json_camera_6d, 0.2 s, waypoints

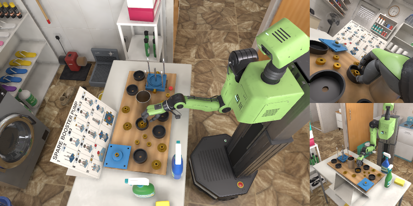R -40 100 1244, -39 59 71, -92 -15 -37, 22, tips 15 28 125, 23 65 125, 6 65 125, -10 40 66. Base. Camera 1169, -7 -54 -84
{"arm": {"position": [-0.040, 0.100, 1.244], "rotation": [0.115, 0.797, -0.593, -0.915, -0.147, -0.375], "gripper": 0.022, "thumb": [0.015, 0.028, 0.125], "index": [0.023, 0.065, 0.125], "middle": [0.006, 0.065, 0.125], "ring": [-0.010, 0.040, 0.066]}, "base": [0.000, 0.000, 0.000]}

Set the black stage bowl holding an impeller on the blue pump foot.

{"arm": {"position": [-0.041, 0.100, 1.244], "rotation": [0.116, 0.795, -0.596, -0.916, -0.147, -0.374], "gripper": 0.017, "thumb": [0.015, 0.031, 0.125], "index": [0.023, 0.063, 0.125], "middle": [0.006, 0.063, 0.125], "ring": [-0.010, 0.040, 0.066]}, "base": [0.000, 0.000, 0.001]}
